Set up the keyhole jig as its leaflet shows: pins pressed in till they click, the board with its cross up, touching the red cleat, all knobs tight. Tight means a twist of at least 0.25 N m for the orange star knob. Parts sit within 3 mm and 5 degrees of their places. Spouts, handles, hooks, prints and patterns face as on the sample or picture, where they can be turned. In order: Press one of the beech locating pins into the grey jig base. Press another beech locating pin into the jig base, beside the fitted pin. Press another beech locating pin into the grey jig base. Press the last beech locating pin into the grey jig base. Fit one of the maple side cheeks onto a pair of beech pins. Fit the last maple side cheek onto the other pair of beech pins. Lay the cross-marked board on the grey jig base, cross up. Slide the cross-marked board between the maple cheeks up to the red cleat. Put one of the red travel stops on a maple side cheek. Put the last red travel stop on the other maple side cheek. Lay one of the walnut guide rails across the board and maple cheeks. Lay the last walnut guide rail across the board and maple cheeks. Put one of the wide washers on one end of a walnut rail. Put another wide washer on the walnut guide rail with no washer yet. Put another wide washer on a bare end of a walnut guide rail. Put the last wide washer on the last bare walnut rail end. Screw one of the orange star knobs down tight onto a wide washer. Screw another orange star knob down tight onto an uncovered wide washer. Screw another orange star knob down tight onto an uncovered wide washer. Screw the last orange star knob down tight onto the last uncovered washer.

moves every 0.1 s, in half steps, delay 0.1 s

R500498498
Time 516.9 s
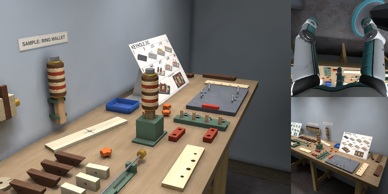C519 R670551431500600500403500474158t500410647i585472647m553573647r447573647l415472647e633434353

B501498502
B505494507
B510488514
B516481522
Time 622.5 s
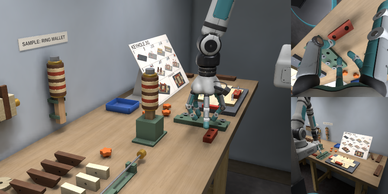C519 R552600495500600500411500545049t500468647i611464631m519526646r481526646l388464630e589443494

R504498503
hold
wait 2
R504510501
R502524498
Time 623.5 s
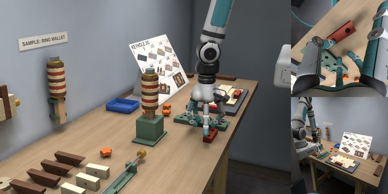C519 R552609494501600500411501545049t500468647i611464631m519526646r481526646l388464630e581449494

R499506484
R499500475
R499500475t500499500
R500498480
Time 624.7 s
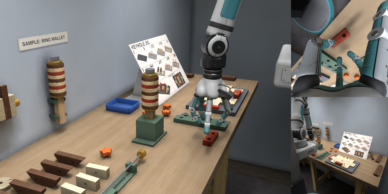C519 R554598481500600500418500557049t500468646i611464631m519526646r481526646l388464630e592441486

R503504496
R502504500
hold
hold
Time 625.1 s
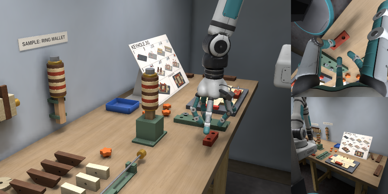C519 R554599480500600500419500559049t500468646i611464631m519526646r481526646l388464630e592441486

R502498500
hold
R502500500
R501510496500494500500
R502522492500488500500
R500536490500484500500
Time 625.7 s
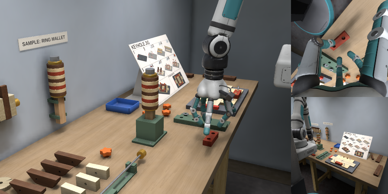C519 R554601480500600500418500557049t500468646i611464631m519526646r481526646l388464630e589443485

R502548492500484500500
R501548496
R502538498
R504524501
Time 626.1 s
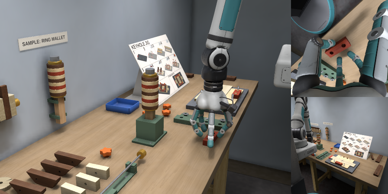C519 R554609478500600500413500550049t500468646i611464631m519526646r481526646l388464630e582449483

R504512501
hold
R502500500
hold
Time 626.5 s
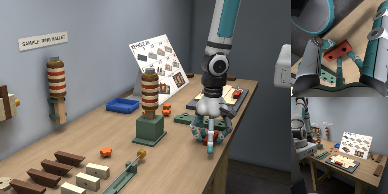C519 R554613478500600500413500550049t500468646i611464631m519526646r481526646l388464630e579452482

hold
Rt500501500m499499500r501499500
R502500500t500505500m497496500r503496500
Rt500508500m495494500r505493500
Rt500510500m494492500r506492500
Rt500510500m493491500r507491500
Rt500505498i501500499m497496498r503496498l501500500
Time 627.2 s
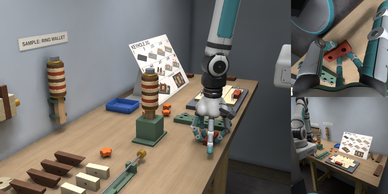C519 R554613478500600500413500550032t500477647i611464631m514520647r486520647l388464630e579452482

Rt500514491i499500501m493490493r507489492l505501504
Rt500523484i496501504m489483487r511483486l506502505
R502492502t500524484i494502505m489483488r511482488l506502505
R503482505t500524485i493502506m491482489l506502505
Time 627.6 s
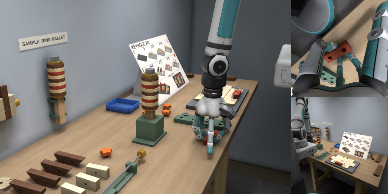C519 R554613478500600500413500550026t500479645i608465634m511518645r489518645l393465634e579451482

R505466513i494502505r509482490l506502504
R506454530498498500500l506502504
R510452559i497501502r508481489l506502504
R513456584m492482489l507502504
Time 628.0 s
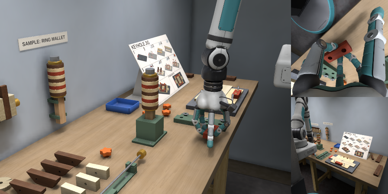C519 R554606482500600499413501549026t500479645i602467639m511518645r489518645l400467639e586445488

R517464606m493481490l507502504
R519472618502498500500i497501502r507481489l506502504
R522476625l505502503
R520476624502498500500
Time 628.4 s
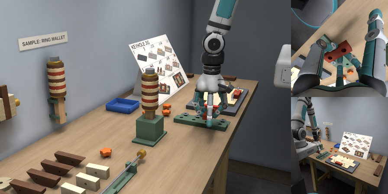C519 R558599505500600499412501548026t500479645i599468640m511518645r489518645l407470643e594440502

R520476624
R520476624
R519476626502498498500m494481489r506480489l501500501
R519476626
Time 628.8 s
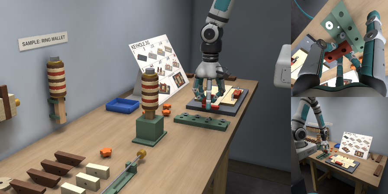C519 R561594532500600499412500548026t500479645i597468642m511518645r489518645l410471645e601439514

R519478626502498500500
R520480624502498500500
R520488624i499500500m495480489r506480489l500500499
R520498624502498498500
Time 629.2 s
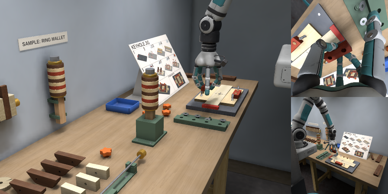C519 R565589558500600499411500546026t500479645i597468642m511518645r489518645l410471645e605441524

R518508624i499501501r505479489
R517516616i497501502m496480489
R515520595
R512520570502498500500i500500499m496480490l501500501
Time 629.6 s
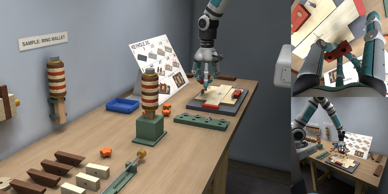C519 R568592583500600499411501545026t500479646i595469643m511517645r489517645l410471644e605448537

R508518540i501500499r504480490
R505516517i499500500
R501514504i496501502m496480490
R500512500
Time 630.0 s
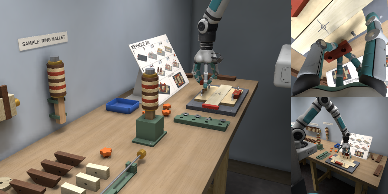C519 R570596591500600499410500545026t500479646i594469643m511517645r489517645l411471645e604452542

R500510498
hold
R500500498i498501501m497480490r503479490
hold
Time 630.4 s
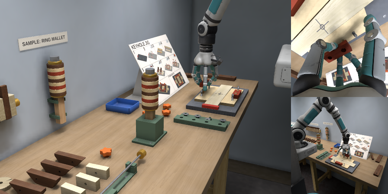C519 R570598591500600500411500545026t500479646i590471645m511517645r488517645l411471645e604452543

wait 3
Rt500525484m498480490r502479489
hold
hold
R500502498500500498500
R501508496
R501516496500498498500m499480491r501479490
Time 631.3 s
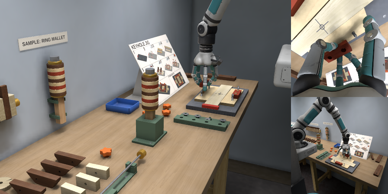C519 R570598591500600500411501545026t500478646i589471645m512517645r488517645l411471645e603453543

R502520498
R502524500
R502526500
R502522498
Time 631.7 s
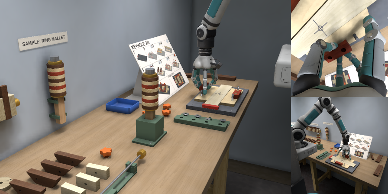C519 R569603591501600500410501544026t500478646i589471645m512517645r488517645l411471645e601456545

R500514498
R502506498m500480491r500480490
hold
hold
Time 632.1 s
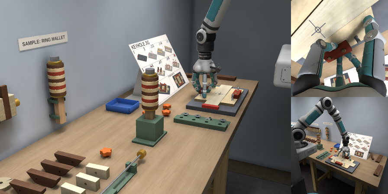C519 R569606591501600500410501544026t500478646i589471645m512517645r488517645l411471645e600457546

Rt500520488m497487493r504486493
R502498498t500507497m500495498r500494498
Rt500499500m501500500r499500500
Rm501500500r499500500
Rm501500500r499500500
Rt500500499m501500500r499500500
Rt500497500m503502500r497502500
R500496500t500492500i508497496m506506500r494506500l492498496
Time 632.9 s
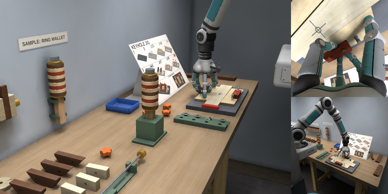C519 R570606591501600500410501544032t500475646i589471645m513520646r487520646l411471645e600457546

R500486500t500492500i513496492m507507500r493508500l487496492
R500476500t500495501i516495489m504505501r496505501l487496492
R502462498i515495489l487496491
R502450498l490497492
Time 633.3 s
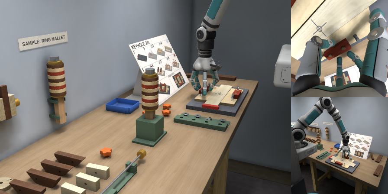C519 R569601591501600500410501544048t500468647i605466635m519526646r481526647l397467637e602455544

R502452498500500502500i507498495l491497493
R502464498i503499497l494498495
R502480500l496499497
Ri502499498
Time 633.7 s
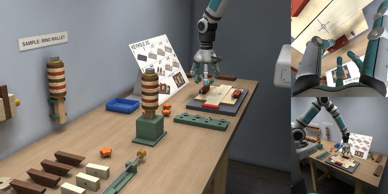C519 R570594591500600500410500544049t500468647i611464631m519526647r481526647l388464630e605450541

Ri502499498
Ri504499496
Ri502500498
Ri501500499 B500494500
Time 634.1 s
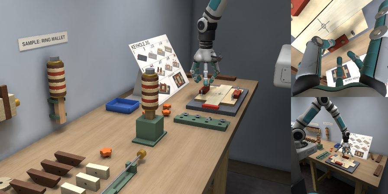C519 R569594591501600500410501544049t500468647i612464630m519526647r481526647l387464629e605450540

B500484500
B500472500
B500461500
B501451500
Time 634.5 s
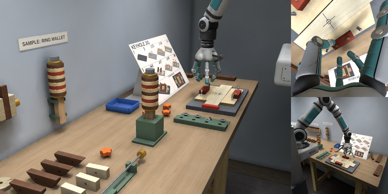C519 R574594600501600500410501544049t500468647i613464629m519526647r481526647l387464629e610450550

B501443500
B501438500
B500435500
B500434500
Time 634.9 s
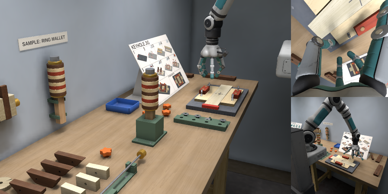C519 R585594624501600500410501544049t500468647i613464629m519526647r481526647l387464629e621450573

B501434500
B501437500
B501442500
R501498496 B500449501
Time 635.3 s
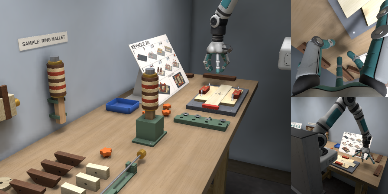C519 R597594649501600500410501544049t500468647i613464629m519526647r481526647l387464629e633450598

B500457501
B500467500
B500478499
R499498496500500500500 B500490500
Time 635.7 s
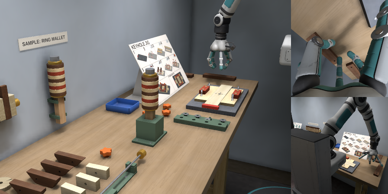C519 R604594661500600500410501544049t500468647i613464629m519526647r481526647l387464629e638450609

hold
hold
hold
hold
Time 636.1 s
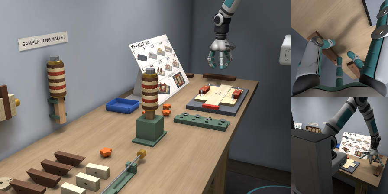C519 R604594662501600500410501544049t500468647i613464629m519526647r481526647l387464629e639450612

hold
hold
hold
R504498503500490500500m501500500r500501500
